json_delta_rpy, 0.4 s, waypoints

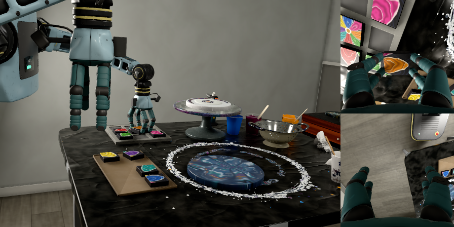R 319 -429 308, 0 0 -100, 0 100 0, 112, tips 19 -66 131, 19 66 131, -19 66 131, -19 -66 131. L 449 330 68, 0 -1 -100, 57 -82 0, 51, tips 19 33 131, 19 -34 131, -19 -34 131, -19 34 131. Base. Camera 365 -987 440, 15 96 -23, 99 -14 6

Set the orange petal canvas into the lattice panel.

{"right": {"position": {"x": 0.2, "y": -0.1, "z": -0.1}, "rotation": {"roll": -0.1, "pitch": 0.0, "yaw": 0.0}}, "left": {"position": {"x": 4.7, "y": 59.4, "z": -17.3}, "rotation": {"roll": 0.3, "pitch": -0.1, "yaw": -19.2}, "grip": 0.32, "thumb": {"thumb_x": 0.0, "thumb_y": -6.4, "thumb_z": -0.9}, "index": {"index_x": 0.0, "index_y": 10.7, "index_z": -1.3}, "middle": {"middle_x": 0.0, "middle_y": 10.7, "middle_z": -1.4}, "ring": {"ring_x": 0.0, "ring_y": -12.1, "ring_z": -2.0}}, "base": {"forward": 0.5, "left": -0.5, "turn_left": 0.0}}
